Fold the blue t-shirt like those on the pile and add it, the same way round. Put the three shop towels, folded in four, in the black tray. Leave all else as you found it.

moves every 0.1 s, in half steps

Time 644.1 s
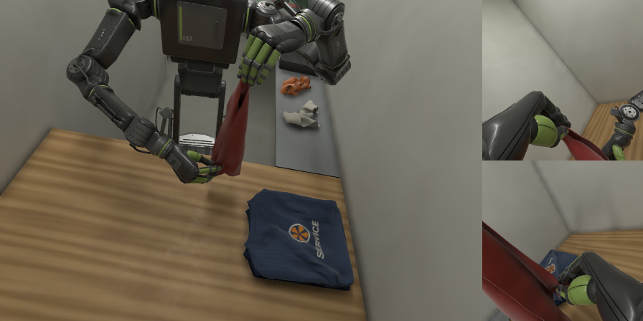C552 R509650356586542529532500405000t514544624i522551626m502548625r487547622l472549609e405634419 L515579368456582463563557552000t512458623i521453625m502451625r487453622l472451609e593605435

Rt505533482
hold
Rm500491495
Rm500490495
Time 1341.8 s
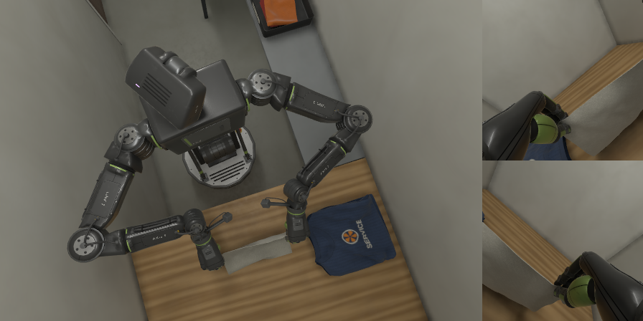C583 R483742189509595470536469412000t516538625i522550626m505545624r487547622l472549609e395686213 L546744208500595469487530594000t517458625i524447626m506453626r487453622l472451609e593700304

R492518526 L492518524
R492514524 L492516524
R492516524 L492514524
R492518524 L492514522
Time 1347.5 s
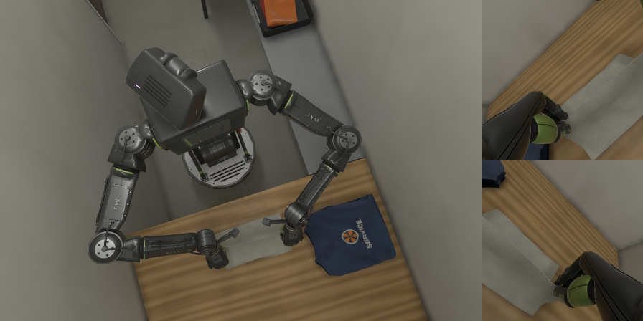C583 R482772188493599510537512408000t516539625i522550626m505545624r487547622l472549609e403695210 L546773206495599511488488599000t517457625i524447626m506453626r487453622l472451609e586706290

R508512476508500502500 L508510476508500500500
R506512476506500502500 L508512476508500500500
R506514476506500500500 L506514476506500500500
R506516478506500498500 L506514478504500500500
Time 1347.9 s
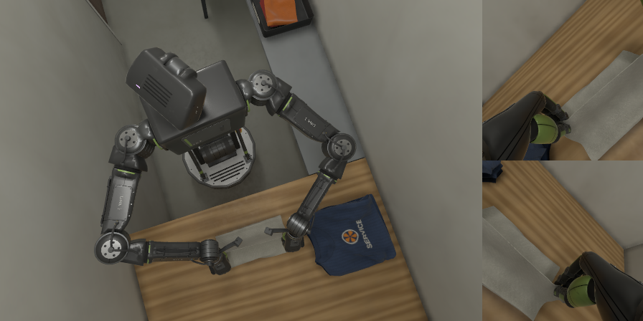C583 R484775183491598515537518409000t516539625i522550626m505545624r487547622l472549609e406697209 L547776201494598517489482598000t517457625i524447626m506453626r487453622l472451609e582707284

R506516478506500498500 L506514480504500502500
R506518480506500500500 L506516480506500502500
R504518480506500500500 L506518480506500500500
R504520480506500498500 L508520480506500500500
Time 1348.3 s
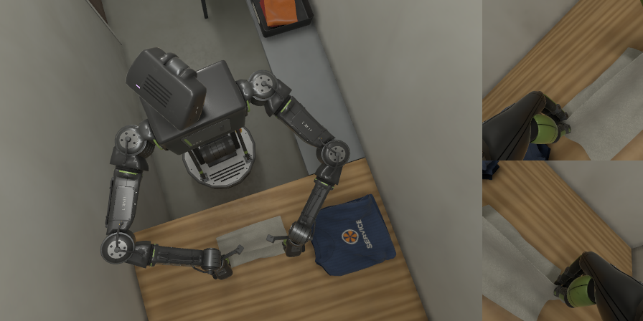C583 R486779178492598520537522410000t516539625i522550626m505545624r487547622l472549609e409700209 L549780196494597522489478597000t517457625i524447626m506453626r487453622l472451609e577709279

R506520480506500498500 L508520480504500500500
R506520480506502498500e524512498 L506520480504500500500
R504520482506502498500 L506520482504500500500
R504520482506500498500 L506520482504500500500
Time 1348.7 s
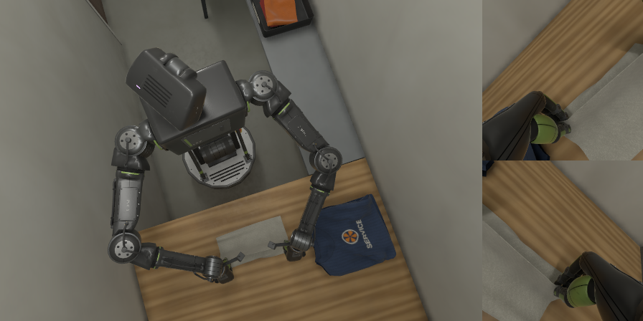C583 R487784173493597525537526411000t516539625i522551626m505546624r487547622l472549609e413703208 L550785192493596525489474596000t517457625i524447626m506453626r487453622l472451609e572713275

R504522482 L506520484
R504522484500500498500 L504520484
R504520486500500496500 L506518484
R504518486500500496500 L506518488
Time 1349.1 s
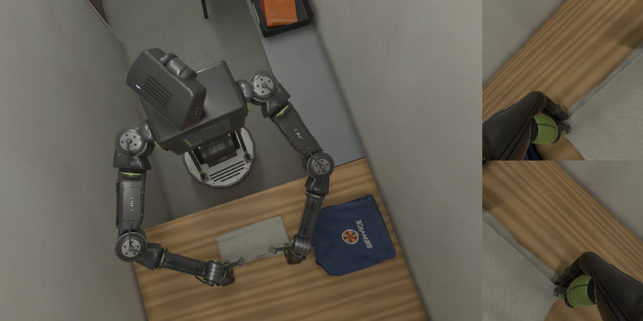C583 R488789169495596527537527411000t516539625i522551626m505546624r487547622l472549609e416707209 L551790187493596527489473596000t517457625i524447626m506453626r487453622l472451609e567716271

R504518488498500496500 L504516490498500500500
R502514492 L504514492
R500510494500500498500 L502510494
R500504498
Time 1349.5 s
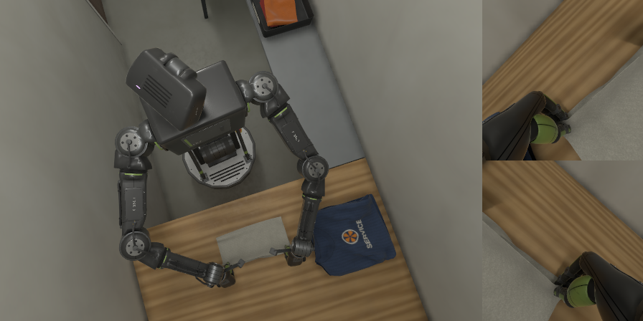C583 R489793167497596527538526411000t516539625i522551626m505546625r487547622l472549609e417710209 L552794185493596526489473596000t517457625i524447626m506453626r487453622l472451609e563719269

L500498502
hold
hold
hold
hold
hold
L500496504
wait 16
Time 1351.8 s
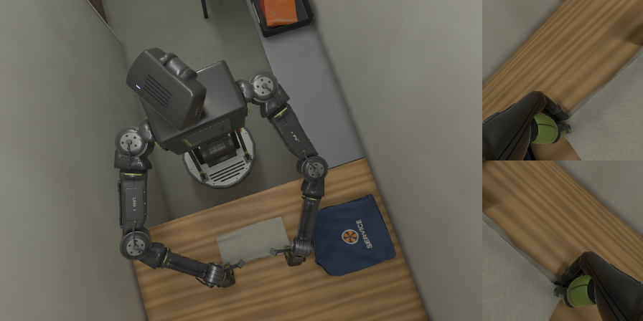C583 R489793167497596527538526411000t516539625i522551626m505546625r487547622l472549609e417711209 L552794185493596526489474596000t517457625i524447626m506453626r487453622l472451609e563719269

R500500500 L502500502498500500500
R500502500498500500500 L502502502
R502506500 L502506502498500498500
R502508498498500500500 L502508500
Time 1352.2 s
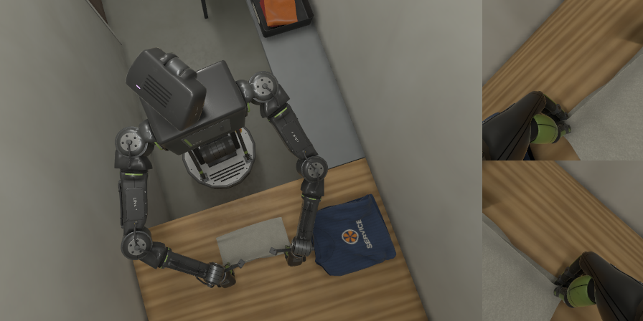C583 R489795166497596526538526411000t516539625i522551626m505546625r487547622l472549609e418711209 L552795184494597525489475596000t517457625i524447626m506453626r487453622l472451609e563719269

R502510498 L502508498498500498500
R502508498498500500500 L502508498
R502506498 L502506500498500500500
R500504500498500500500 L500504502
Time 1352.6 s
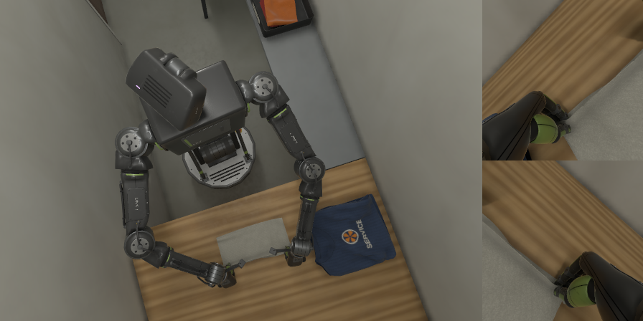C583 R490797165497597525538525411000t516539625i522551626m505546624r487547622l472549609e420713209 L553797183494597523489476596000t517457625i524447626m506453626r487453622l472451609e561721268

hold
hold
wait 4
Rt503532484i497482491m500495496r500502500l500502501 Lt502469484i496517492m499508494r500497500l499498501
Rt501514494i499497498m499507500r499511501l499509501 Lt500489494i497504497m498497498r500489501l499492501
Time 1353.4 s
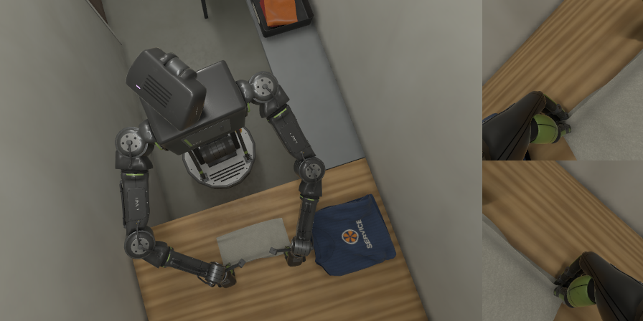C583 R490797165497597525538524411000t516539625i522551626m505546624r487547622l472550609e420713209 L553797183494597523489476596000t517457625i525447626m507452626r487453622l472451609e561721268

Rt499493499i499512500m499516501r500515500l500518500 Lt498510499i497491499m498485499r500485500l499480501
Rt499487500i499511499m499519502r500514500l500514500 Lt498517500i498487500m498483501r500485500l500484500
Rt499484500i499515499m500514500r501507499 Lt498520500i498487499m498483500r500490499l501492499
Rt499491500i500509500m500507500r500507500l501505499 Lt499511501i499493500m499492500r500494500l501496499
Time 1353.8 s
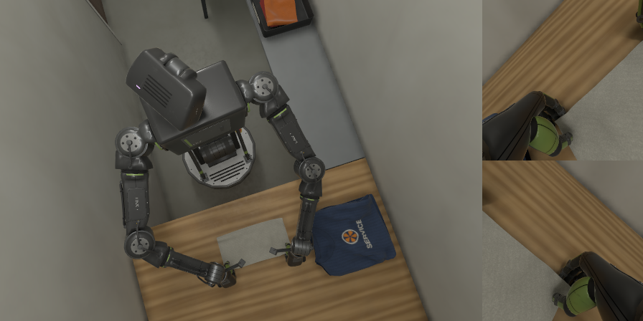C583 R490797165497597525538524411025t515527624i521566625m504566625r488564622l472566610e419713209 L553797183494597523489476596026t515473624i522433625m504433625r487434621l472433610e561721268

Rt500498500i500504500 Lt500503500i499498500m500498500
Rr500503500
Ri500499500l500501500 Li500501500m500501500
Lt500499500
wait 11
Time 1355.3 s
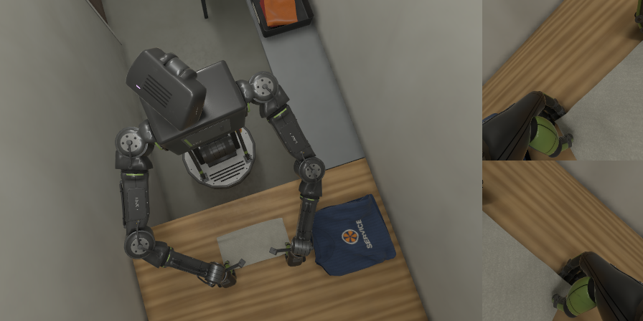C583 R490797165497597525538524411026t515526624i521567625m504568625r487568622l472570609e419713209 L553797183494597523489476596027t515474624i521433625m504432625r487433622l472430609e561721268

R502496500496500498500 L500496500496500500500
R504496496494500498500 L500496496494500498500e496496496
R504496492490500498500 L502496494492500498500
R504496488488500498500 L502494490488500498500
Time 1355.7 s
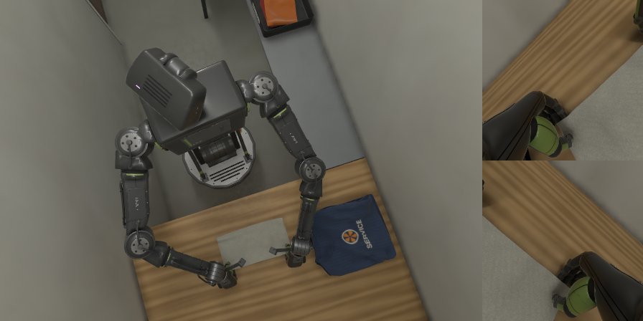C583 R491797163498598520538519410026t515526624i521567625m504568625r487568622l472570609e419713209 L553797181495598519489481598027t515474624i521433625m504432625r487433622l472430609e562720268

R504492486486500498500 L504492490486498500500
R506488486486500496500 L506490488486498498500
R504484490486500496500 L504486490486500498500
R502482492488500498500e502488498 L502482494488500498500
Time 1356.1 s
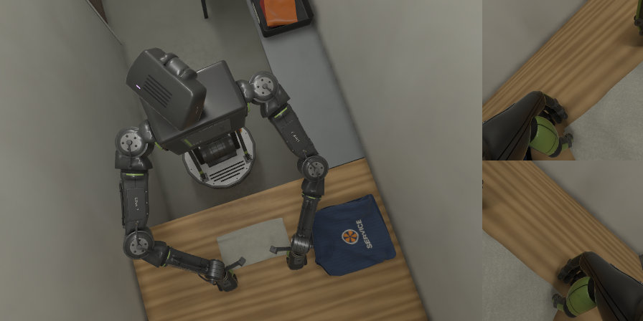C583 R492795160500599510539509408026t515526624i521567625m504568625r487568622l472570609e419712209 L554795178496600509488491599027t515474624i521433625m504432625r487433622l472430609e564720270

R502480496490498498500 L502480500490502500500
R502478502494494500500 L500478502494504500500
R500480504496492500500 L498478502496506500500
R500478504496492500500 L496478504498506500500
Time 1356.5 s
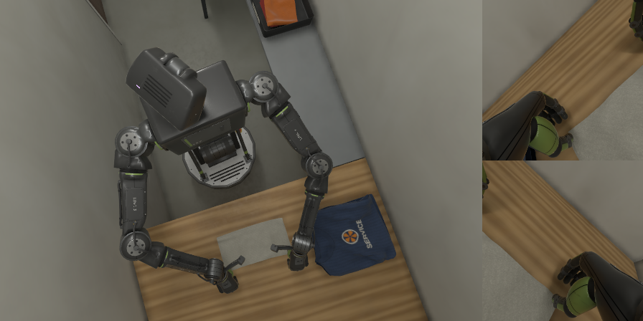C583 R492791159501600506542505409026t515526624i521567625m504568625r487568622l472570609e417709209 L554791178496600505490495599027t515474624i521433625m504432625r487433622l472430609e567718272

R500478504496492500500 L496480504498506500500
R502478504496492500500 L496478504496506500500
R502478506498492500500 L498476504496506500500
R502476506498492500500 L496476506498506500500
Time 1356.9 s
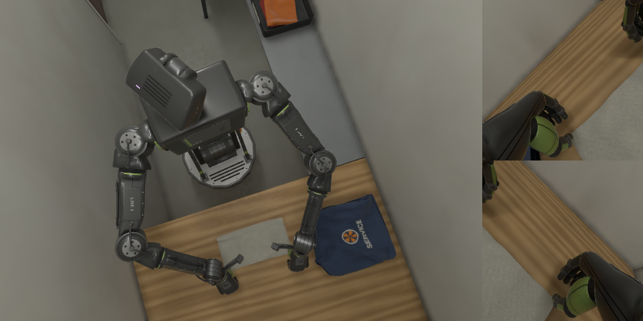C583 R492787160500600503548503412026t515526624i521567625m504568625r487568622l472570609e415707209 L554787178497600502495498600027t515474624i521433625m504432625r487433622l472430609e569717273

R502474506496492500500 L494476506498506500500
R502476506496492500500 L494474506496506500500
R502476506498492500500 L496474506496504500500e508486502
R502476506498492500500 L494478506498504500500
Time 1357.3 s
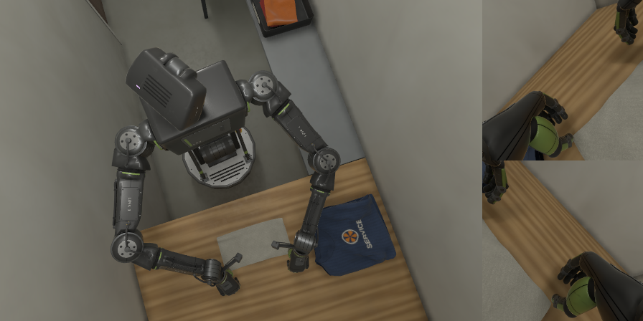C583 R493782160500600501553501415026t515526624i521567625m504568625r487568622l472570609e413705209 L553782178497600500499500600027t515474624i521433625m504432625r487433622l472430609e572714275

R502480506 L496482506498504500500
R500486506498496500500 L498486504
R500492504 L498490504500502500500
hold
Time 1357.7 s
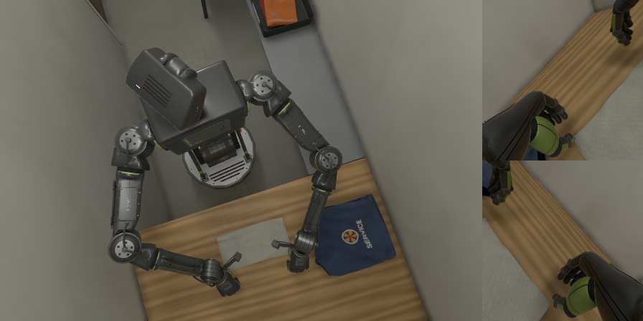C583 R493780161500600500555500417026t515526624i521567625m504568625r487568622l472570609e412703209 L552780179497600500501500600027t515474624i521433625m504432625r487433622l472430609e573712275

hold
hold
R502496504500496500500t500489500i500511500m500511500r500511500l500510500 L494498508500504500500t500511500i500489500m500489500r500489500l500489500
R506494506500490500500 L490496514500510500500
R508490506500484500500l500508500e504492500 L484492520500516500500
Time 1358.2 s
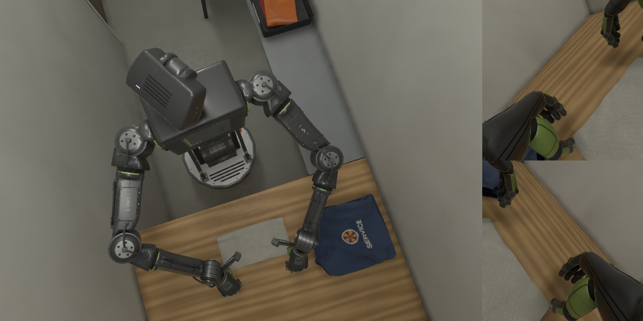C583 R494779161500600500559500420045t515517624i521577625m504577625r487578622l472579609e412703209 L551779180497600500506500600045t515483624i521423625m504423625r487423622l472421610e574712276

R512490508500482500500l500503500e506492500 L480490524500520498500r500497500
R514490510500478500500e506498500 L478490526498524498500
R514492510500476500500e508496500 L476492528500526500500
R516490510500474498500e506500500 L474492528500526500500
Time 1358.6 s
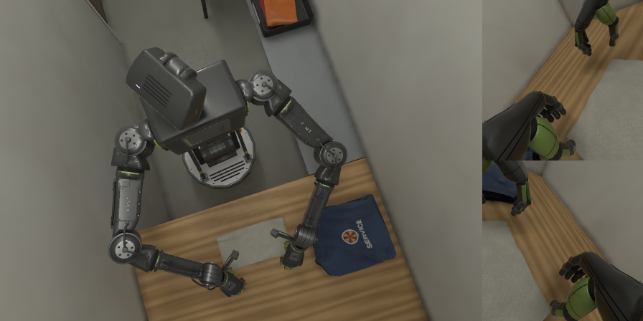C583 R497778163500600500572500430048t515515624i521578625m504578625r487579622l472580609e413701208 L546777186498600500524501597048t515485624i521422625m504422625r487421622l472420609e577712279

R518492510500474500500e510506500 L472492526500526500500
R516492512500474500500e510504500 L472492526500526498500
R518490512500474498500 L472492524500526498500
R518494514500474500500 L472496524500526500500
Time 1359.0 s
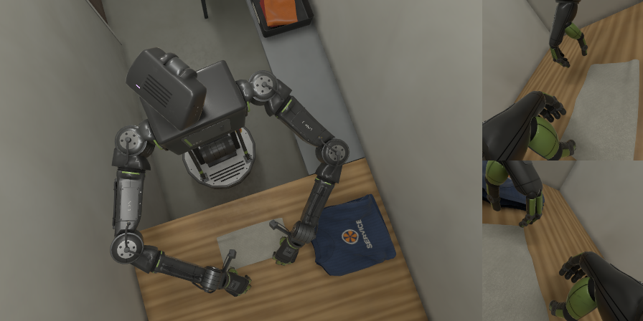C583 R501776165501600500584499446048t515515624i521578625m504579625r487579622l472580609e415702208 L540777191499600500543501590048t515485624i521422625m504421625r487421622l472420609e579712281

R518496514500476500500 L470496524500526500500
R518496514500476500500 L472496522500526498500
R518496514500474500500 L470496520500526498500
R518496514500474500500 L470496520500526500500
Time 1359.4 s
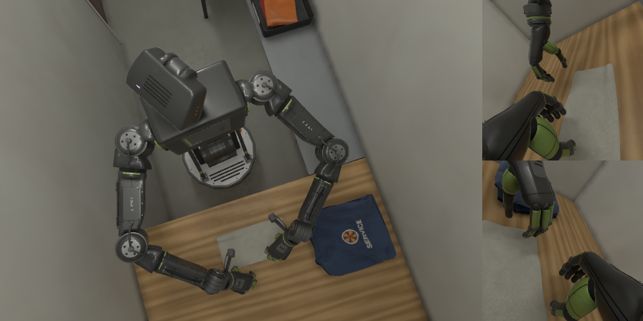C583 R505776167500600500593500463048t515515624i521578625m504579625r487579622l472580609e417705208 L534776195500600499560500580048t515485624i521422625m504421625r487421622l472420609e579713282

R518498514500474500500 L470498518500526500500
R520498514500474500500 L468500518500526500500e490504488
R522498514500474498500 L466498516500526500500
R520500516500474498500 L468498516500526500500
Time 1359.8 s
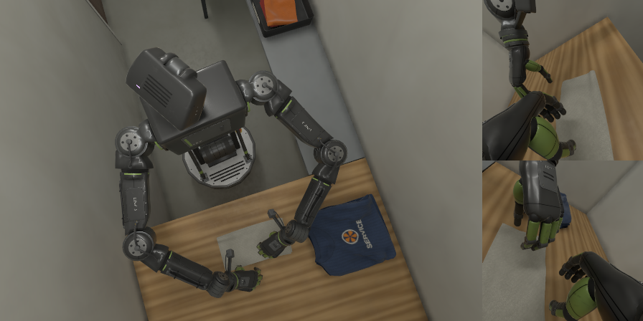C583 R510776169501600501598499481048t515515624i521578625m504579625r487579622l472580609e421709209 L528776198500600499574500567048t515485624i521422625m504421625r487421622l472420609e578714281

R520502516500472500500 L468502516502526500500
R522500516498472500500 L466502514500524500500
R524500518498474500500 L464502512500524500500
R522502518500474500500 L464502512500526500500
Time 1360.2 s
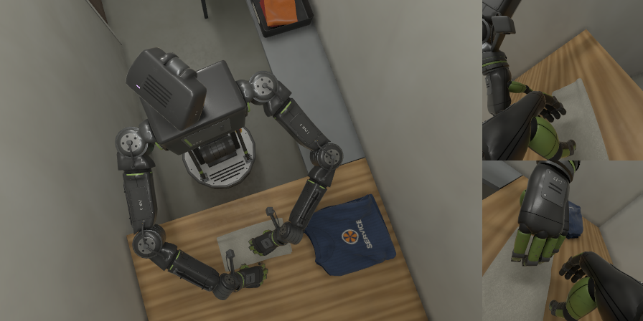C583 R515777173501600500600499501048t515515624i521578625m504579625r487579622l472580609e428713210 L520777201500600500585500552048t515485624i521422625m504421625r487421622l472420609e575716279

R522504518500474500500 L466502510500526500500
R522504518500476500500 L466504510500524500500
R520502516500480500500 L470504508500520500500
R516502514500484500500 L476502508500516500500
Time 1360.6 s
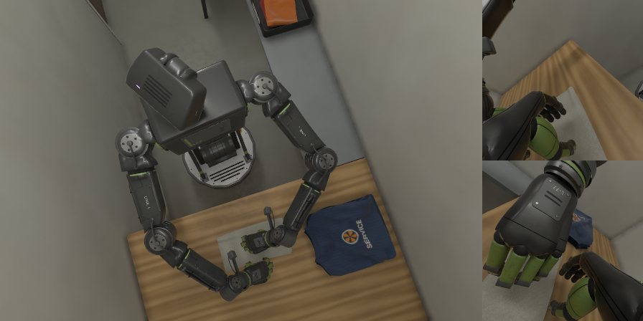C583 R519778175501600500599499517048t515515624i521578625m504579625r487579622l472580609e436716212 L514778202500600499592500538048t515485624i521422625m504421625r487421622l472420609e571718275

R510502512500488500500 L482500506500512500500
R506498508500492500500 L488500504
L496498502500502500500
R498496502
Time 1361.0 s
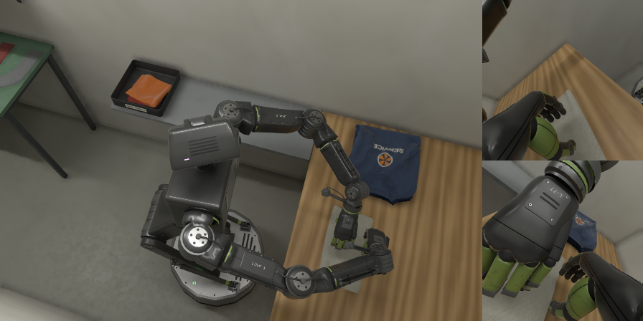C562 R617840344500600501537500593048t515515624i521578625m504579625r487579622l472580609e540778299 L590840352500600500527500596048t515485624i521422625m504421625r487421622l472420609e564781440

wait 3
R497498500
R496498498
hold
hold
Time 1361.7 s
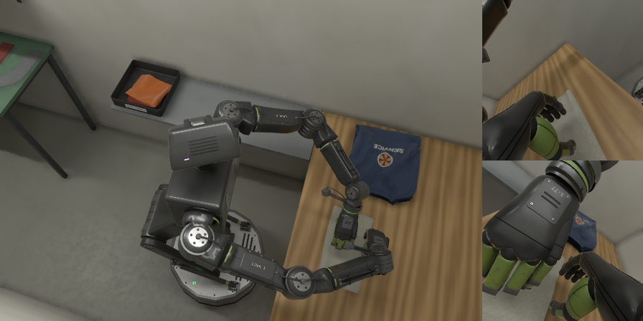C562 R617840344500600500537500593048t515515624i521578625m504579625r487579622l472580609e540778298 L590840352500600500527500596048t515485624i521422625m504421625r487421622l472420609e564781440

hold
R498502501 L497504500
R498514501e505512507 L497516500e502514496
R496532501e502530503 L498532501e502532496
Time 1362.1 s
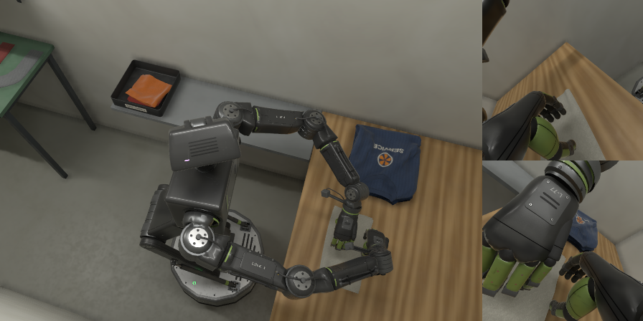C562 R617843344500600500537500593048t515515624i521578625m504579625r487579622l472580609e540779299 L590843352501600500527500596048t515485624i521422625m504421625r487421622l472420609e564782440

R494544499e501546504 L497542502e500546497
R497542500e500546507 L498542501e499544496
R498534501e502540506 L497536500e500540497
R498520501e502528503 L497522500e499526496
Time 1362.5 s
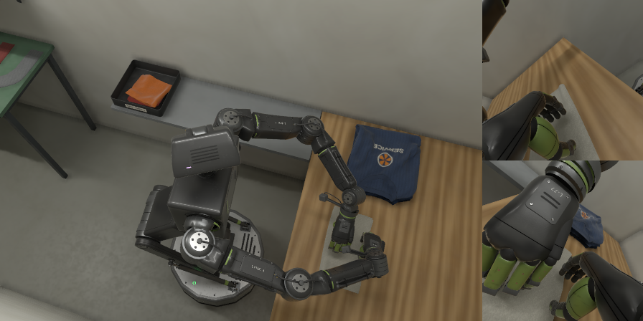C562 R617852344500600500537500593048t515515624i521578625m504579625r487579622l472580609e540788299 L590852352500600500527500596048t515485624i521422625m504421625r487421622l472420609e564791440

hold
hold
hold
hold
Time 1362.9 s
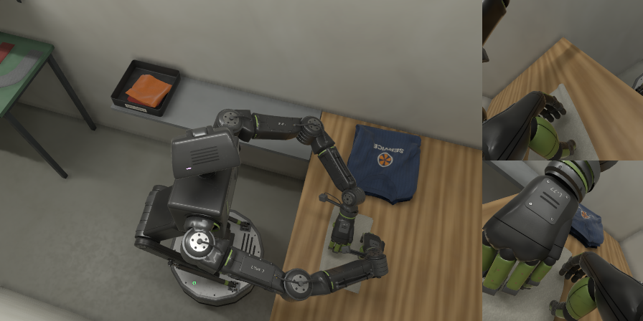C562 R617852344500600500537500593048t515515624i521578625m504579625r487579622l472580609e540789298 L590853352500600500527500596048t515485624i521422625m504421625r487421622l472420609e564792440

L498498501
R496500501 L498500501
R496502501 L498502501
R497508500 L497506500
R498512501 L497512500
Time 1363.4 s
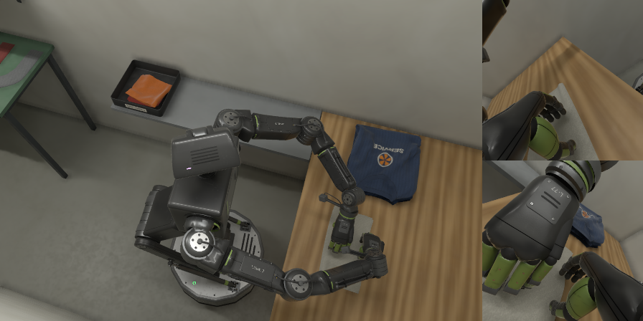C562 R617853344500600500537500593048t515515624i521578625m504579625r487579622l472580609e540790299 L590853352500600500527500596048t515485624i521422625m504421625r487421622l472420609e564793440

R497514502 L498516501501500502500
R497516502 L498516501
R496516501 L497514500
R496516501 L498514501
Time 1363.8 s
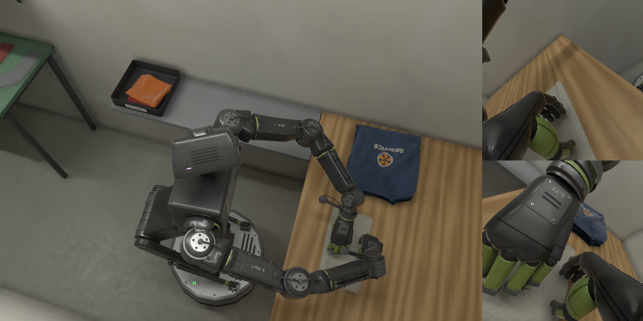C562 R617857344500600500537500593048t515515624i521578625m504579625r487579622l472580609e540792300 L590857352500600500527500596048t515485624i521422625m504421625r487421622l472420609e564795439

R496512501 L498514501
R496508501 L498510501
R497504500 L498504501
hold
